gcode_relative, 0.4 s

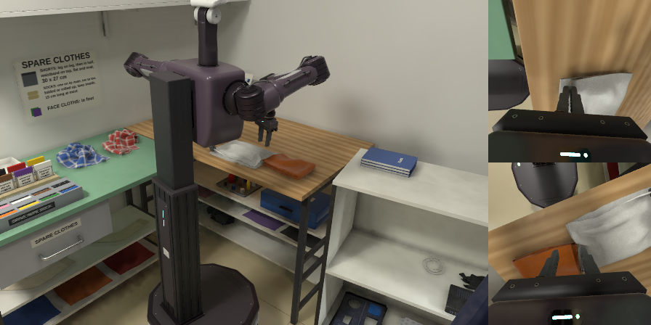R 395 63 937, -2 10 -99, 6 99 10, 42. L 297 336 831, 38 -3 -92, 91 18 37, 3. Base. Camera -772 -1220 1661, 57 70 -43, 78 -63 2

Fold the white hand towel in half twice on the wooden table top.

T2 G91 G1 X0.2 Y-0.4 Z-0.1 A0.0 B-0.2 C0.0 S18.5
